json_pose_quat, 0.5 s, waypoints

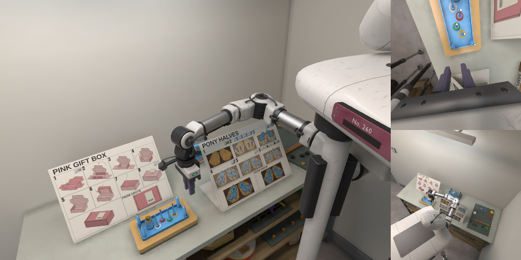R 356 493 155, 0 1 -100, 88 48 0, 25. Base. Camera -270 436 730, 89 2 -46, -3 -100 -9
{"arm": {"position": [0.356, 0.493, 0.155], "rotation": [0.003, -0.509, -0.861, -0.004], "gripper": 0.025}, "base": [0.000, 0.000, 0.000]}

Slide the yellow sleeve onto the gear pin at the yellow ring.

{"arm": {"position": [0.415, 0.298, 0.162], "rotation": [0.002, -0.502, -0.865, 0.000]}}
